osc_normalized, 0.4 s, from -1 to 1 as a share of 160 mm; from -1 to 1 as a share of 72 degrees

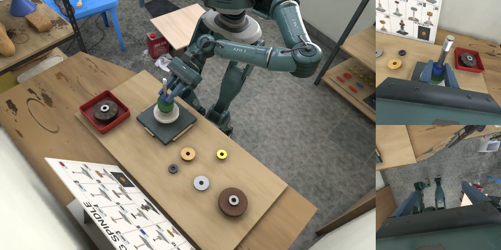R 369 -194 261, 0 0 -100, 0 -100 0, 110. L 561 165 151, 86 -8 -50, -10 -100 0, 27. Base. Camera 975 597 857, -44 -35 -83, -66 75 3

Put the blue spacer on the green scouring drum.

[0.000, 0.000, 0.000, 0.000, 0.000, 0.000, -1.00, 0.000, 0.000, -0.027, 0.000, 0.000, 0.000, 0.65, 0.000, 0.000, 0.000]
